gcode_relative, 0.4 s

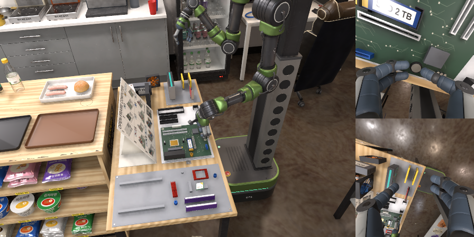R 392 -316 294, 0 0 -100, -91 -41 0, 65, tips 0 -42 145, 12 40 146, -12 40 146. L 368 270 20, 0 2 -100, 27 -96 -2, 20, tips 0 19 130, 12 -18 131, -12 -18 131. Base. Camera 577 1327 1068, -6 -75 -65, -99 11 -4

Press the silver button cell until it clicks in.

T1 G91 G1 X0.0 Y0.0 Z0.0 A0.0 B0.0 C0.0 S65.4
T2 G91 G1 X-3.2 Y13.3 Z0.1 A6.9 B2.0 C0.2 S20.5
